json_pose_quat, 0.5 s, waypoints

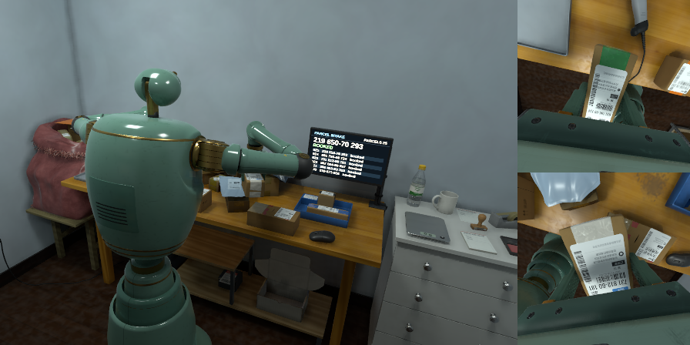R 395 -268 229, -1 0 -100, 52 -85 0, 80. L 398 274 225, 0 0 -100, 1 -100 0, 52. Base. Camera -860 -739 786, 88 31 -37, 36 -93 6
{"right": {"position": [0.395, -0.268, 0.229], "rotation": [0.001, -0.963, -0.270, 0.004], "gripper": 0.080}, "left": {"position": [0.398, 0.274, 0.225], "rotation": [0.001, -1.000, -0.003, 0.002], "gripper": 0.052}, "base": [0.000, 0.000, 0.000]}

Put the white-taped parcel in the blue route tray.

{"right": {"position": [0.394, -0.269, 0.229], "rotation": [0.000, -0.962, -0.274, 0.001], "gripper": 0.065}, "left": {"position": [0.397, 0.273, 0.226], "gripper": 0.037}, "base": [0.026, -0.116, -0.001]}
